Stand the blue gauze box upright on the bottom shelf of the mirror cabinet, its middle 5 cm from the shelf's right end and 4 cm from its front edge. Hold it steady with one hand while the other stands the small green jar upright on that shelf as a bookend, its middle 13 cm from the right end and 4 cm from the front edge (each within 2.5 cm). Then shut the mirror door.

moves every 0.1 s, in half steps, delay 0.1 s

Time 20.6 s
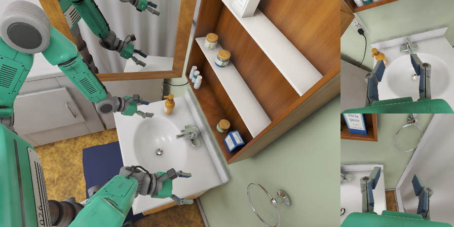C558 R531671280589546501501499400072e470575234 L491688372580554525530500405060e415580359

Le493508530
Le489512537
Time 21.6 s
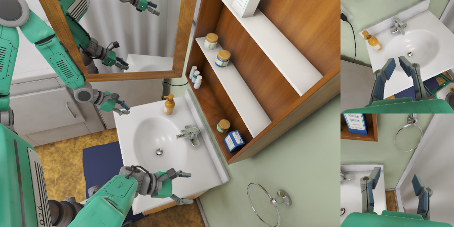C558 R531671280589546501501499400072e470575234 L459696373572569501500501400000e387582387

L403540512497524497500
L409548517495520485500
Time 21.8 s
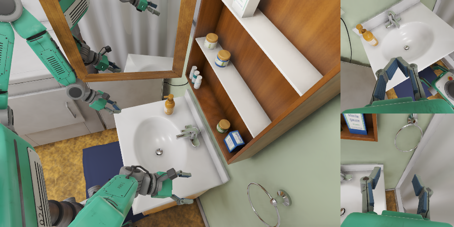C558 R531671280589546501501499400072e470575234 L451699374572569495493501400000e381584392

L419550522497514476500e359622591
L428550525495510470500e361628565
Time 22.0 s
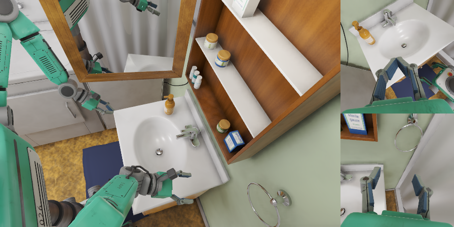C558 R531671280589546501501499400072e470575234 L439706377578561488485500401000e358602408

L435540527496508468500e375610536
L438522535498508473500e423554508
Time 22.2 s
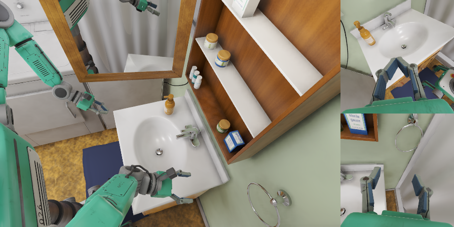C558 R530671281589546501501499400072e470575234 L434711380583554485483499402000e350608411

L438506541497506478500e480502496
L438486549497504484500e513464488
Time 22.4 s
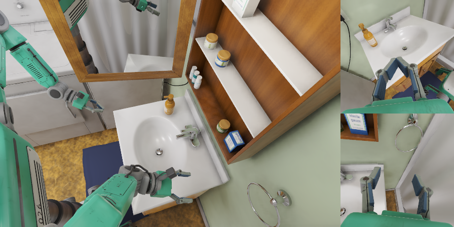C558 R530670281589546501501499400072e470575234 L427713385588545482480500402000e341615412

L437464558499502490500e521440479
L437448566500502494500e522430470
